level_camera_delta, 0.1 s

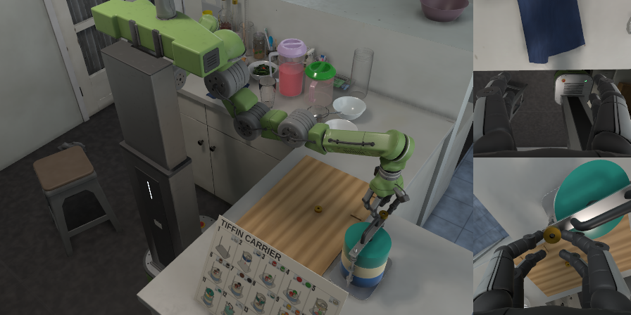R 393 1047 929, 0 100 0, -92 0 -38, 25, tips 18 -20 146, 18 21 147, -18 19 146, -18 -19 147. L -161 1102 1852, 0 100 0, 75 0 -66, 126, tips 18 74 147, 18 -74 147, -18 -74 147, -18 74 147. Base. Camera 1253, -3 66 75, 100 5 0

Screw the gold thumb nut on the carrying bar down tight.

R500500500500502500501t500501500i500499499m500497500r500503500 L500500500 B500500500
